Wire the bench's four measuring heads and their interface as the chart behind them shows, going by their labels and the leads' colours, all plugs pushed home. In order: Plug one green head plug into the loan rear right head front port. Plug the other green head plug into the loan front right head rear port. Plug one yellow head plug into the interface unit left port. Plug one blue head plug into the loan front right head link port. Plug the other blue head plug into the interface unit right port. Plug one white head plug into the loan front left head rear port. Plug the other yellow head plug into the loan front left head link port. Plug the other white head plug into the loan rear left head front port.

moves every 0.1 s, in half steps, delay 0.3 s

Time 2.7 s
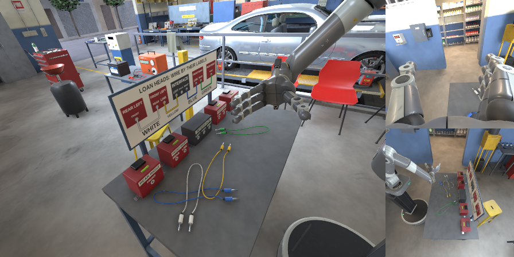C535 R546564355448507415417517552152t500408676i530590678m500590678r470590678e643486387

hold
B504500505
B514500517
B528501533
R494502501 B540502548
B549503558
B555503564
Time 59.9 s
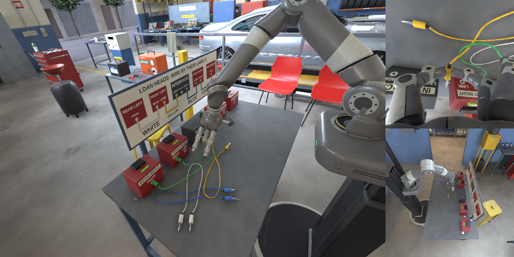C535 R508642424485599502455495411009t500481657i530615665m500513660r470619662e589505431

R494548519
R494538508e484530510
R497520503e491516505
Rt500504498i500498501m500493497r500499501e498504501
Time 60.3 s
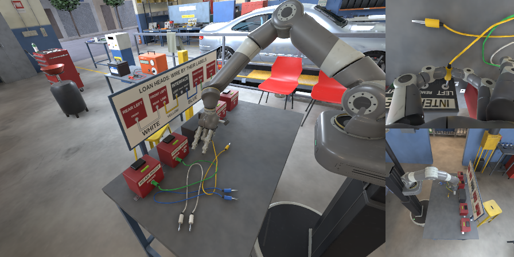C535 R509653435494600497447494415009t500481658i530615665m500513660r470619662e587516439

R500498500t500505498i500497502m500492496
hold
R498500501t500506497i500497502m500490495r500498501
R489500506499502496500
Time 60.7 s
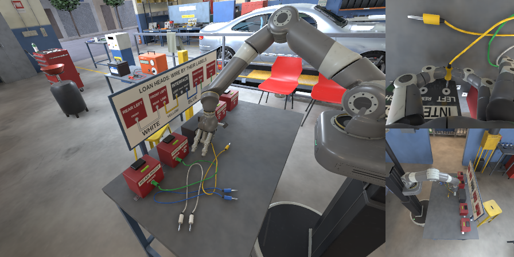C535 R508657436494600497447494415008t500481658i530613666m500513660r470618663e585521441

R482498510495504493500t500507496i500496502m500488494r500498501
R482498510t500508496i500496502r500494504
R486500509i500496502m500487493r500492505
R486498509t500509495i500497502r500492505
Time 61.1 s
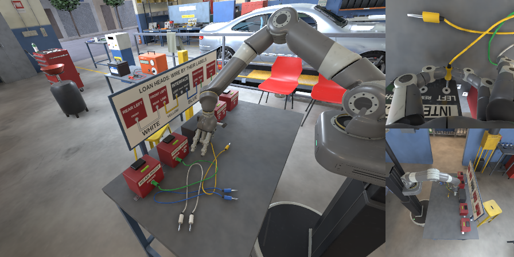C535 R507657437496600496446495416008t500482658i530610668m500513660r470615665e584522441

R487498511i500497502m500486492r500493504
R485500512t500510495i500496502m500485492r500494504
R486500509i500496502m500484491r500494503
R489498506
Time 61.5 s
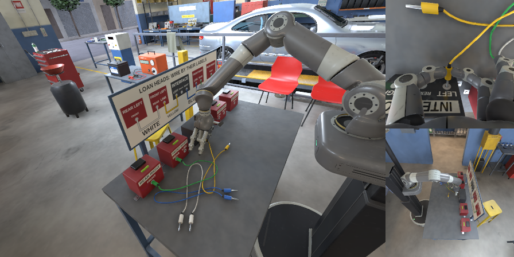C535 R504656439497600495446494416008t500482658i530606670m500513660r470608669e582525441

Rt500511494i500497502m500483490r500496502
Ri500496502m500482489r500497502
R498500501t500512493i500496502r500496502
Rt500509495m500486492
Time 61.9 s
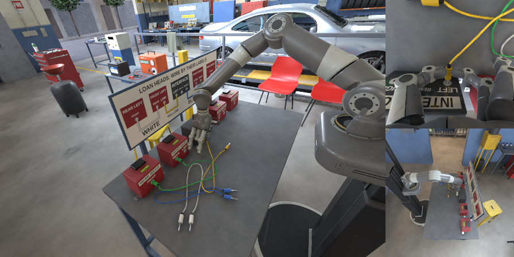C535 R501656441497600495446494416007t500482658i530601673m500512661r470601673e581526441

Rt500503499i500501500m500495498r500500499
R500498500t500499500i500503499m500501500r500503499
R500498500503500501500t500498500m500502500
R500500500503500503500t500496500m500503500r500502499
